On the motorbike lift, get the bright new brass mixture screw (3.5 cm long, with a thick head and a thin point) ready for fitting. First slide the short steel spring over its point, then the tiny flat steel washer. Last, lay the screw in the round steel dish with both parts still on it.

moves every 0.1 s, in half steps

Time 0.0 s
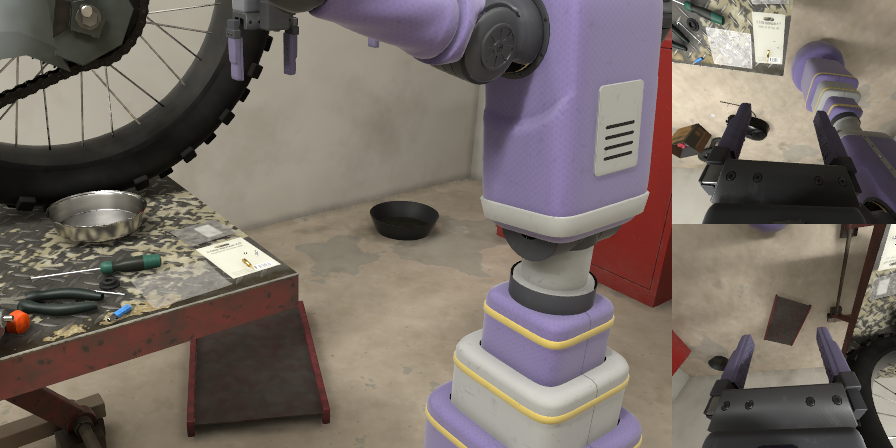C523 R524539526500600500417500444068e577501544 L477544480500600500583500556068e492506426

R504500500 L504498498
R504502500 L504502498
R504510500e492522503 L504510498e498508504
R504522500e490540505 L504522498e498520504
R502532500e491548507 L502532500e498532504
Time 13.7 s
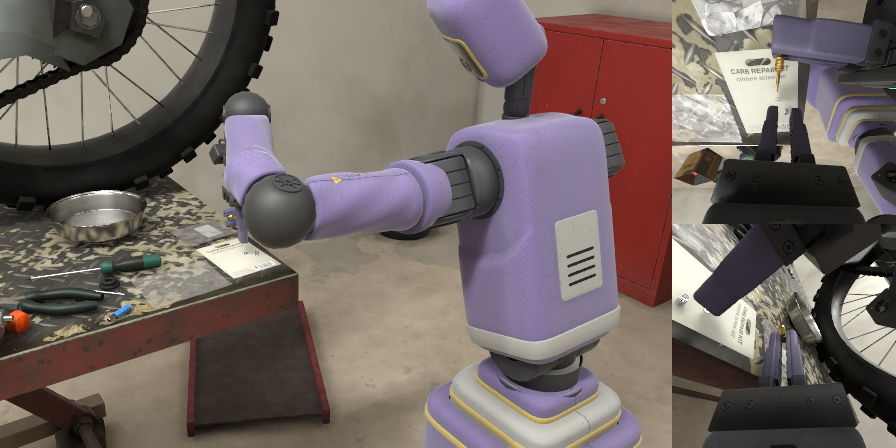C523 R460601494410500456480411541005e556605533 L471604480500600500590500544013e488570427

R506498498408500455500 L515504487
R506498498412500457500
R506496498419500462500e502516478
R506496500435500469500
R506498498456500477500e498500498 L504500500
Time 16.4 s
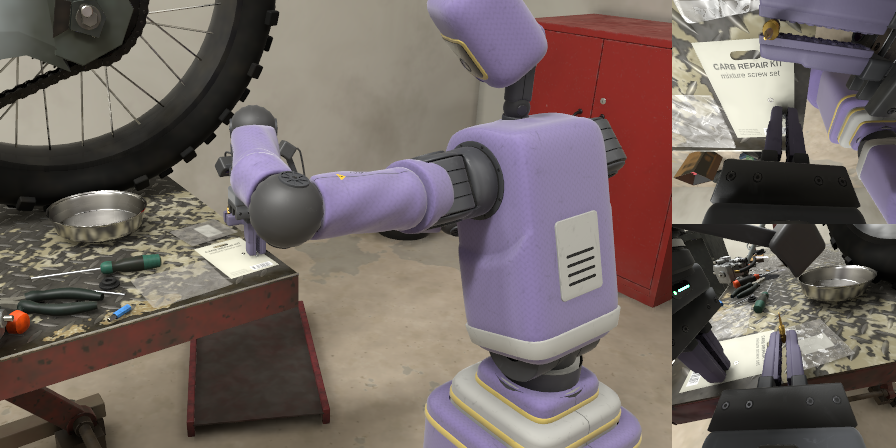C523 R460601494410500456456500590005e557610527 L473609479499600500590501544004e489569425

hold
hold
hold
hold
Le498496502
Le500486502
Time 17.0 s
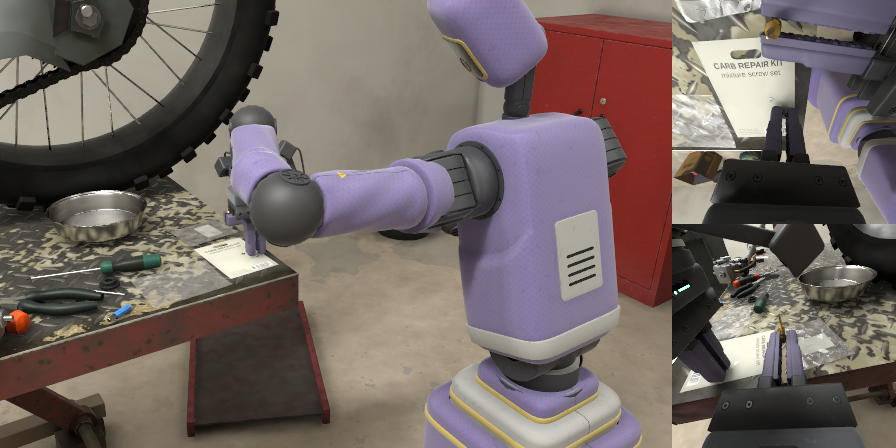C523 R460601494410500456456500590005e557610527 L473609479499600500590501544005e489569425

Le502480502
Le502478504
Le504474504
Le504472504
L502488500
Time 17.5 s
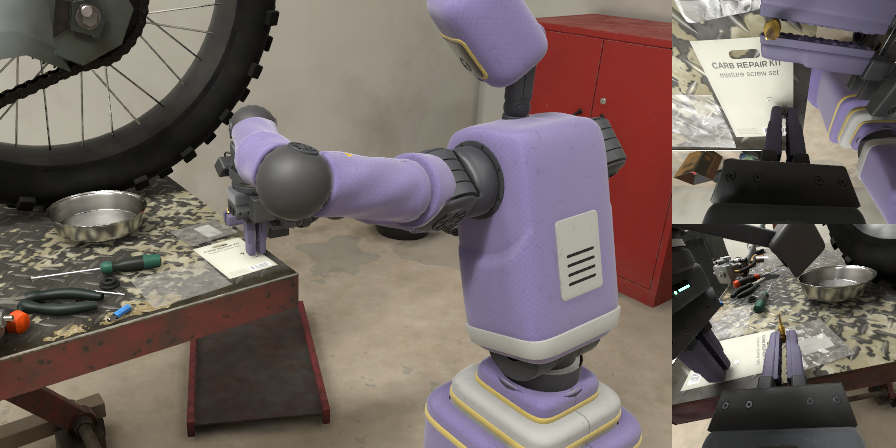C523 R460601494410500456456500590005e557610527 L473608479499600499590501544005e491561425

L502472502
L500456502e494500506
L498442502e493494513
L495440510502498500500e490486521
L488444521e487474533
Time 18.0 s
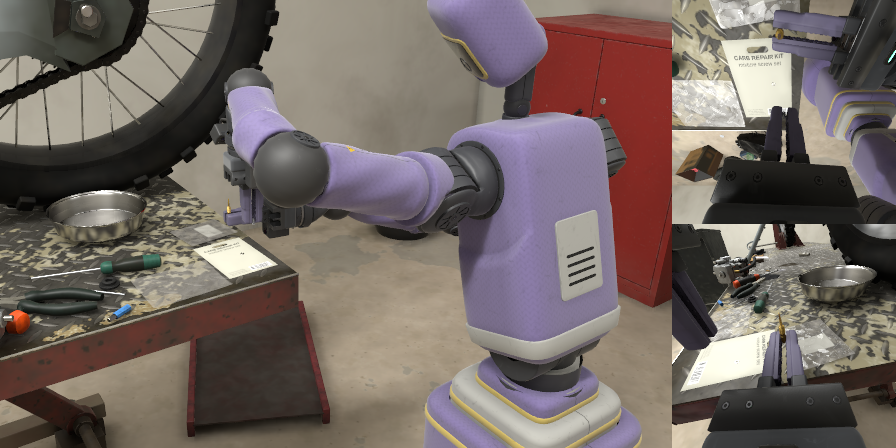C523 R460601494410500456456500590005e557610527 L472597480499600500590501544005e491558428

L478458532e485464543
L471474542500500500500
L468488547
L469496545
L477498536
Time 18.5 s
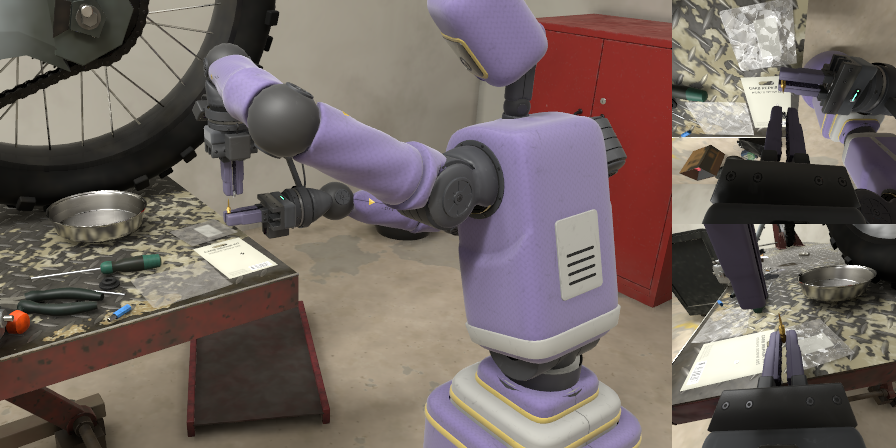C523 R460602494410500456456500590005e557610527 L464590491500600500590500544005e488548440

L484498527
L491498515502500500500
L498500504
hold
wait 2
L502500498
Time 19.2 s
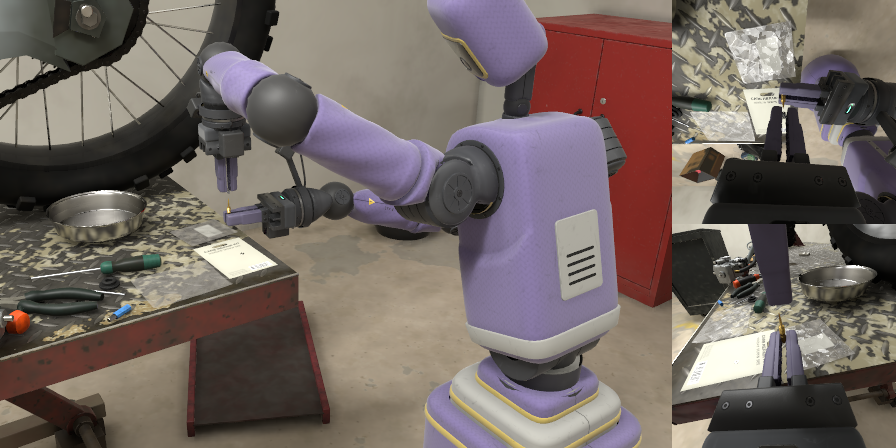C523 R460601494410500456456500590005e557610527 L461590496500600501590500544005e487546445

L502504498
L504508498
L504508500
L504508500
L504508498
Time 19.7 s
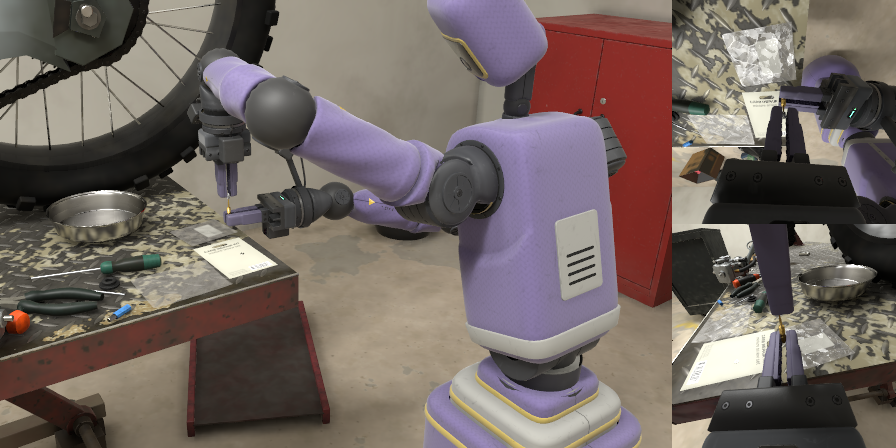C523 R460602494410500456456500590005e557610527 L461593496500600501590500544005e487547445

L504508498
R506496498 L504498498
hold
hold
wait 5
L502500498
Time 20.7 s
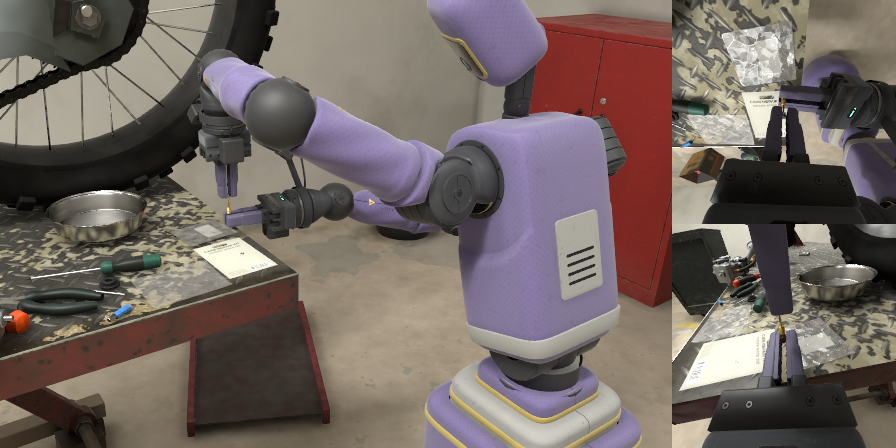C523 R460602494410500456456500590005e557610527 L461593495500600501590500544005e487547444

L502502498
L504502500
L504502500
hold
L504502498
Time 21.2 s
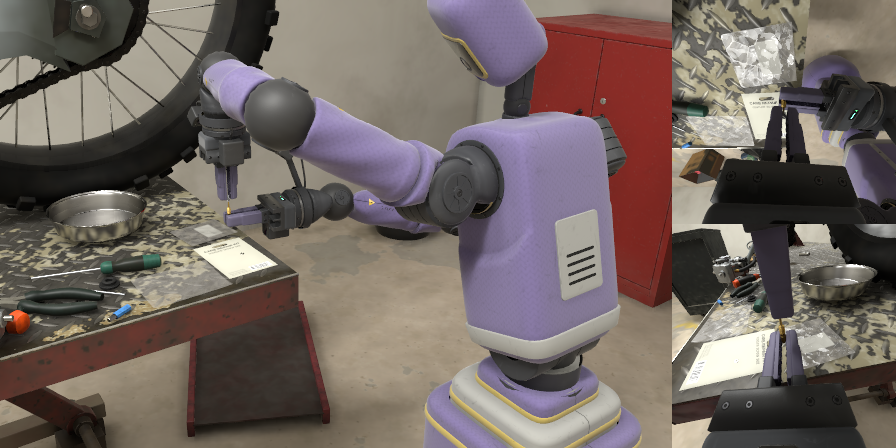C523 R460602494410500456456500590005e557610527 L461594496500600500590500544005e486547445

L504502498
L504502498
hold
L502502500
hold
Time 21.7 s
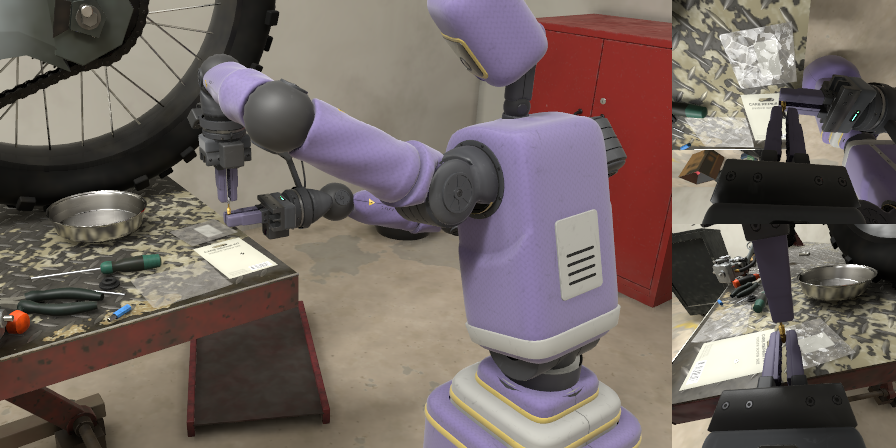C523 R460602494410500456456500590005e557610527 L461595496500600501590500544005e486548444

L504502498
hold
L504500498
L504502498
hold
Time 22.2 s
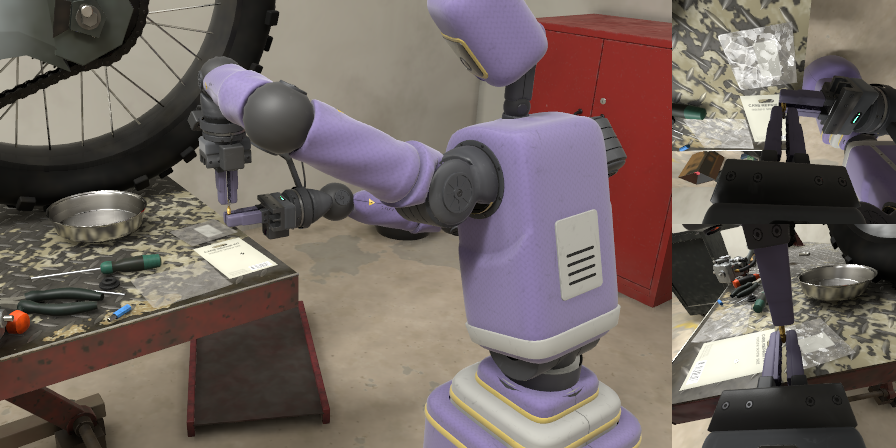C523 R460602494410500456456500590005e557610527 L461596495500600501590500544005e486548444

L502502500
hold
L504502498
hold
L504500498
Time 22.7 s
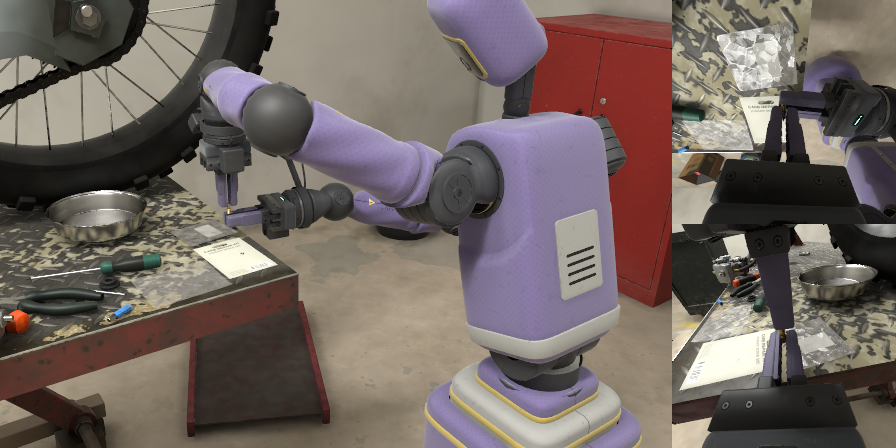C523 R460602494410500456456500590005e557610527 L461596495500600501590500544005e486549444

L504502500
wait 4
L504500498
L502500498
L502502498
L502502500
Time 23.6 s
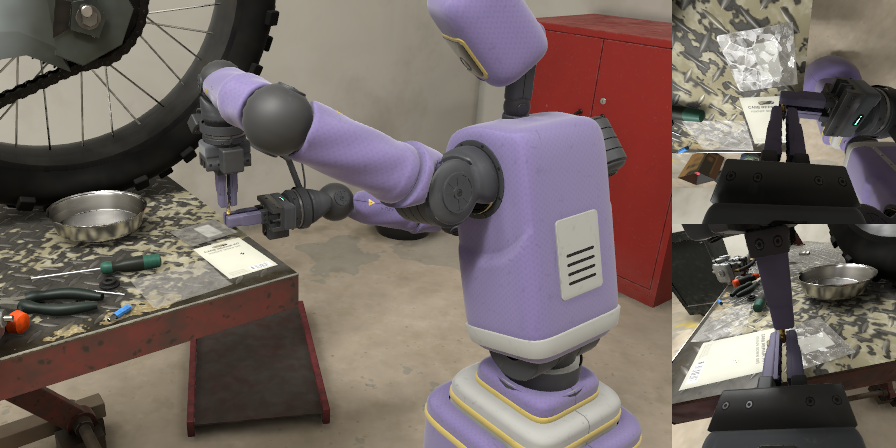C523 R460602494410500456456500590005e557610527 L461597495500600501590500544005e486549444

L504500502
L506500502
hold
L506502498
L506502496
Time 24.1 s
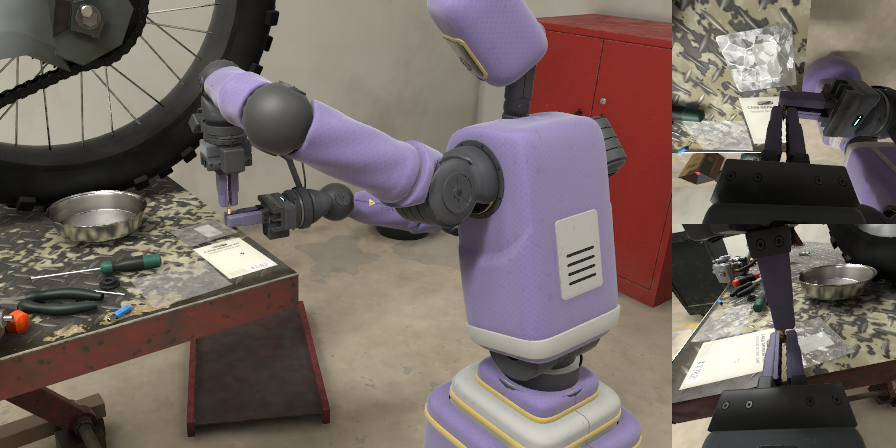C523 R460602494410500456456500590005e557610527 L461597496500600500590500544005e486548444

hold
L506502496
L504500496
L502502496
L500502496
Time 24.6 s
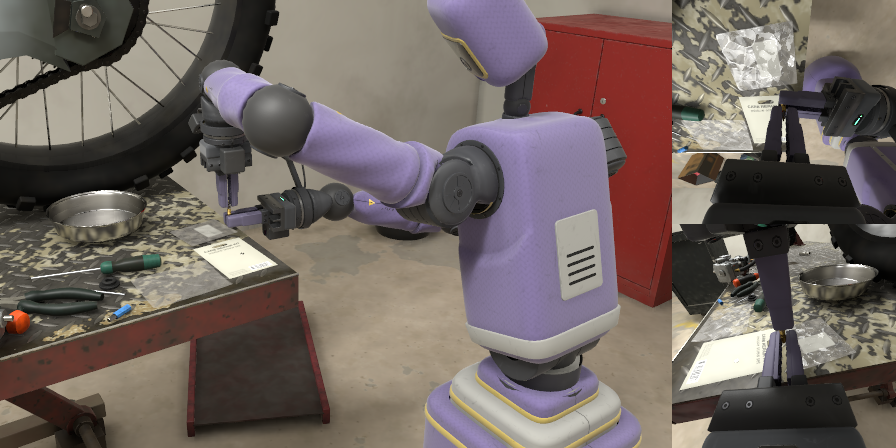C523 R460602494410500455455500590005e557610527 L461597495500600501590500544005e486549444

R506494500
L502500500
L504502500
hold
hold
L504500498
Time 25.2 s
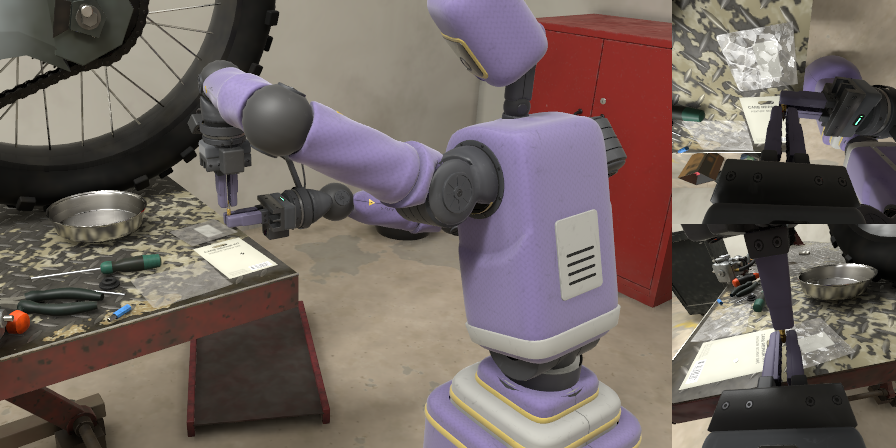C523 R460602494410500456456500590005e557610527 L461597495500600501590500544005e486549444

L502500498
L500502500
L500502500
L500500500
L504500500
hold
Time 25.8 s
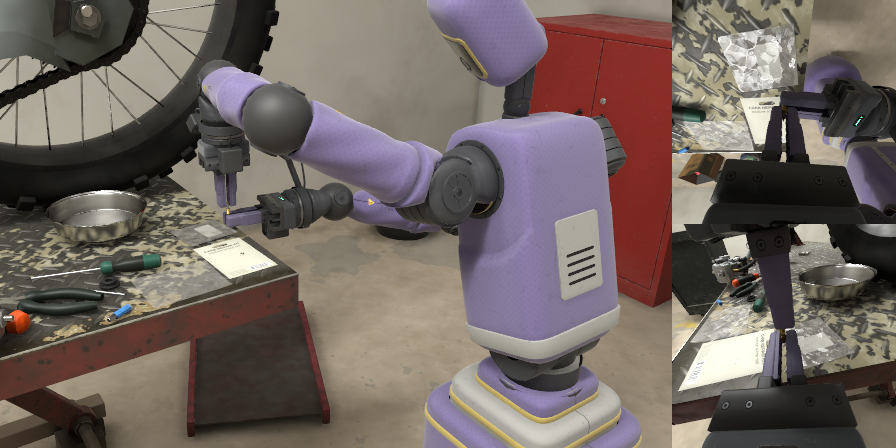C523 R460602494410500456456500590005e557610527 L460597496500600500590500544005e486548444

hold
L504502500
hold
hold
L502500498
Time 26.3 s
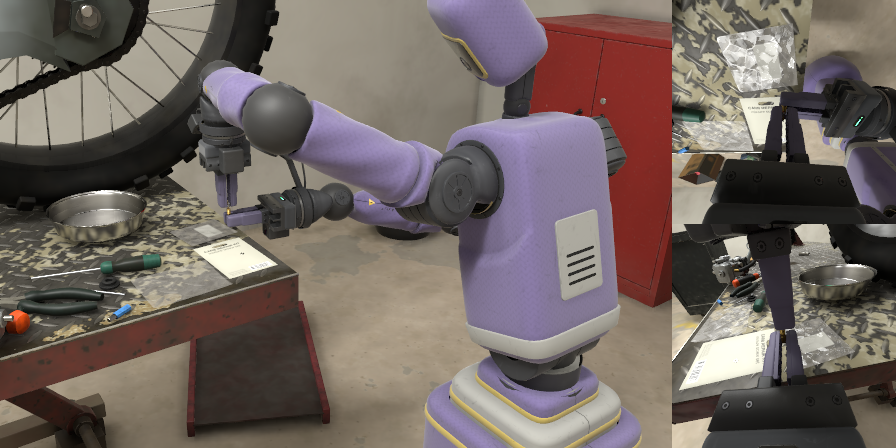C523 R460602494410500456456500590005e557610527 L461597496500600500590500544004e486548444

hold
L502502498
hold
L504504500
L504502500
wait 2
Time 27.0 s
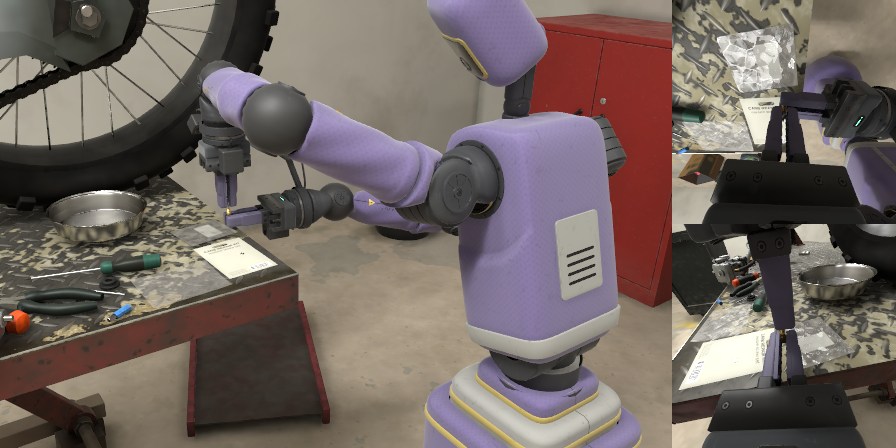C523 R460602494410500456456500590005e557610527 L461597496500600500590500544004e486549444

L504502498
hold
hold
L504500498
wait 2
L504502502
hold
L504500502
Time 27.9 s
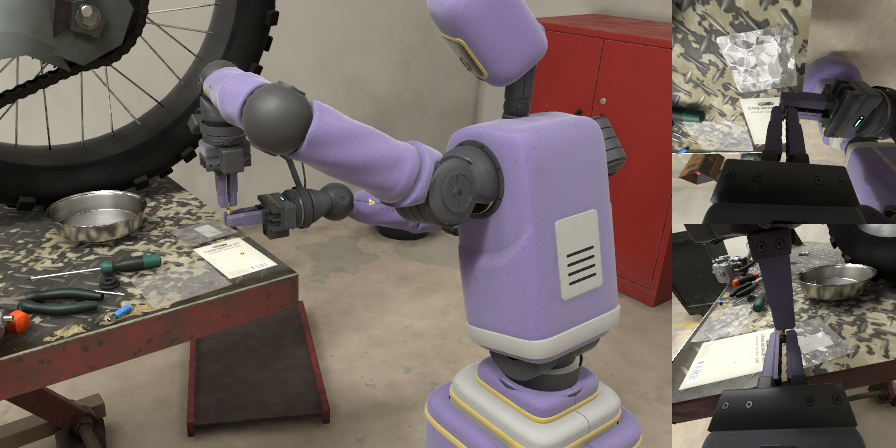C523 R460602494410500456456500590005e557610527 L461597496500600500590500544004e486548445

L506502502
L506502502
L508500499
L504500498
L502502498
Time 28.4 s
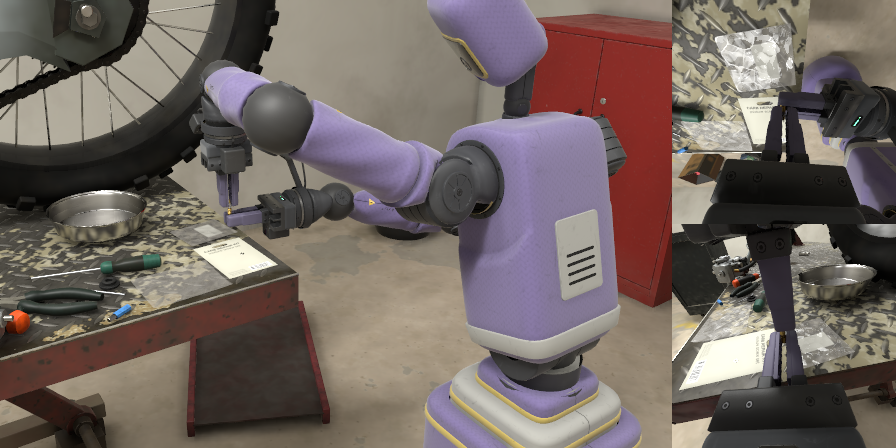C523 R460602494410500456456500590005e557610527 L461597496500600500590500544004e486548444

hold
hold
L504502498
hold
L506502500
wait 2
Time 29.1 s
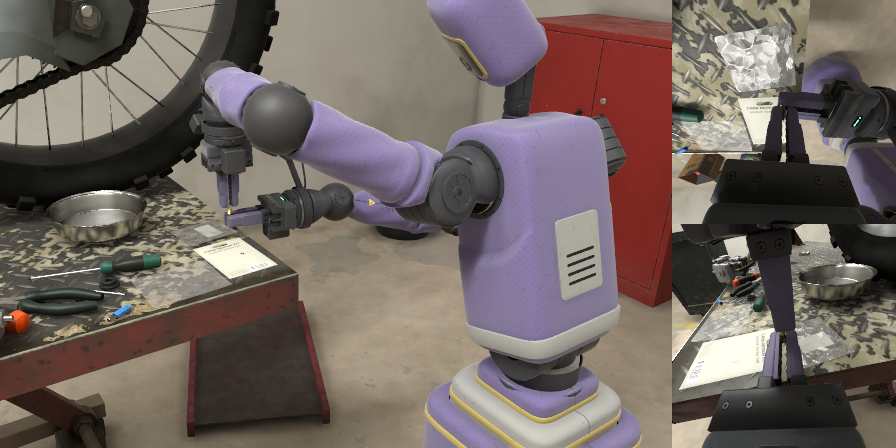C523 R460602494410500456456500590005e557610527 L461597496500600500590500544004e486548444

L504500498
hold
L504502498
L506502498
L506502496
L508502495
L506502494
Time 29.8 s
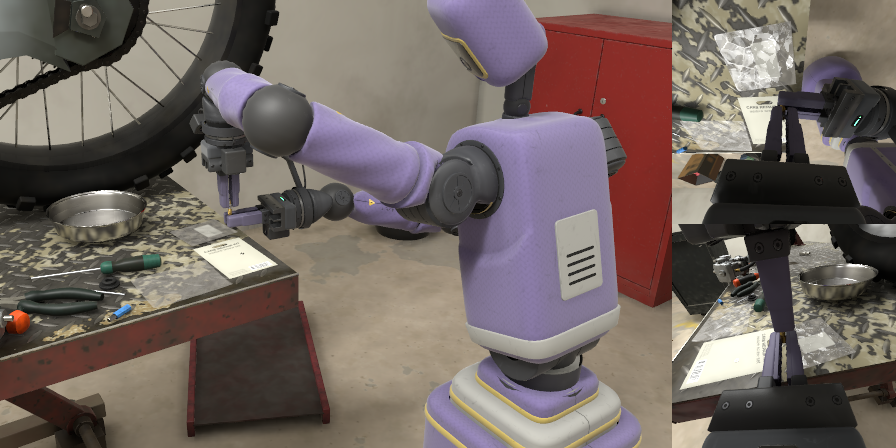C523 R460602494411500455455500589005e557610527 L461597495500600501590500544004e486549444

hold
L504500494
hold
L504502494
L502502494
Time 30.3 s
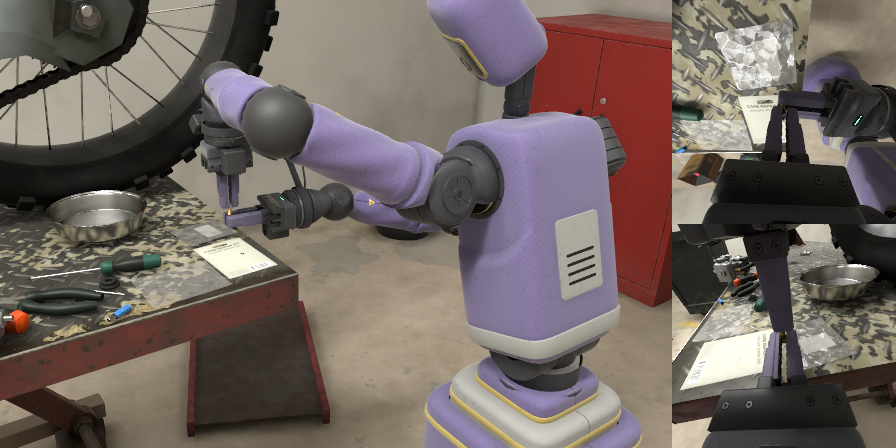C523 R460602494411500455455500589005e557610527 L461597495500600501590500544004e486549443

L500502494
L500502496
hold
hold
hold
L504502500
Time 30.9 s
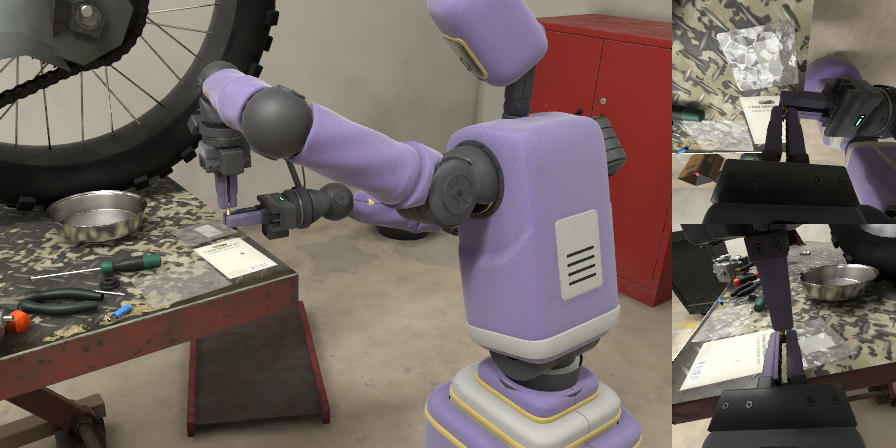C523 R460602494411500455455500589005e557610527 L461597495500600501590499544004e486549443

hold
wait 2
L502500496
L500500496
L498502498
hold
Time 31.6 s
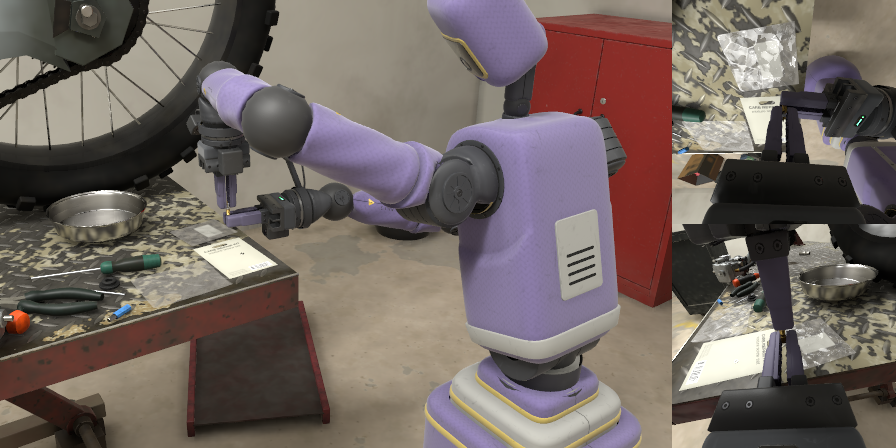C523 R460602494410500456456500590005e557610527 L460597495501600501590499544004e486549444

hold
L504500500
hold
hold
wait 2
L502502500
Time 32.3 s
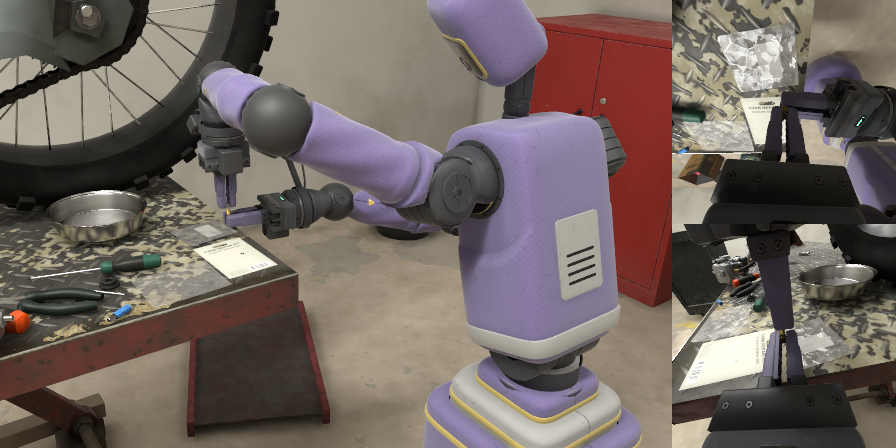C523 R460602494410500456456500590005e557610527 L460597495500600500590499544004e486549444

L500502500
L502500500
L504500500
hold
L504502500
hold
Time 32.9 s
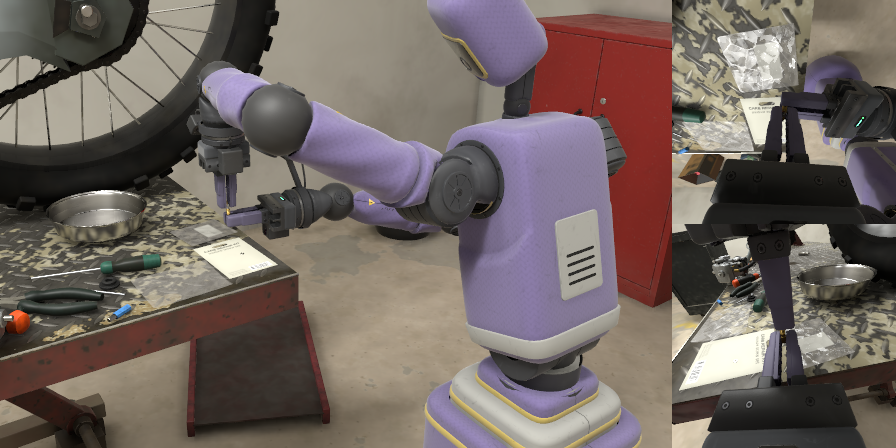C523 R460602494410500456456500590005e557610527 L460597495500600500590500544004e486549444

hold
L502500502
hold
L502502504
L504502504
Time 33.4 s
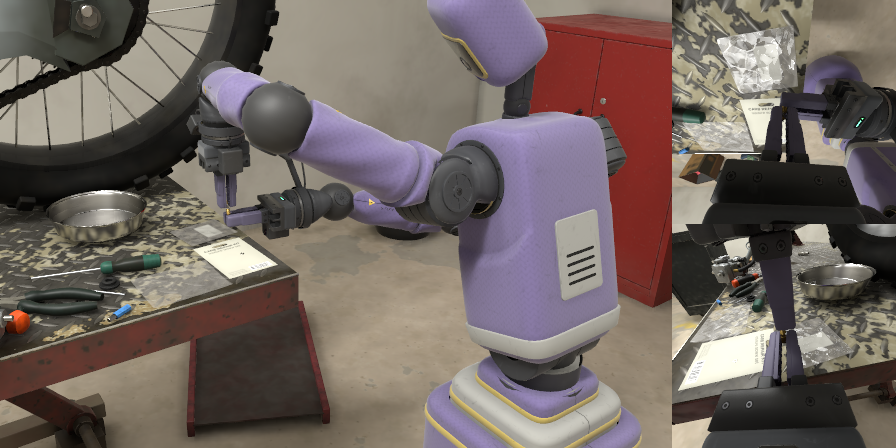C523 R460602495410500456456500590005e557610527 L460597496500600500590500544005e486548445

hold
L504500498
hold
L504502498
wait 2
L504500502
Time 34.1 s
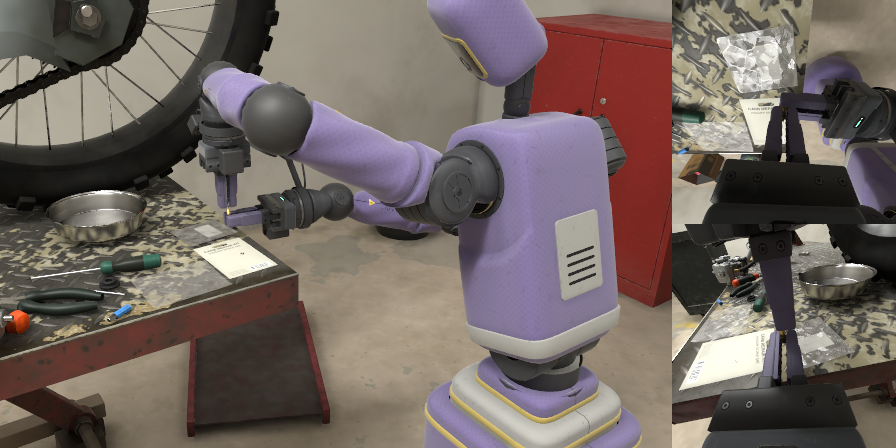C523 R460602494410500456456500590005e557610527 L461597496500600500590500544004e486549445

L506500504
L508502501
L508502501
hold
L504500498
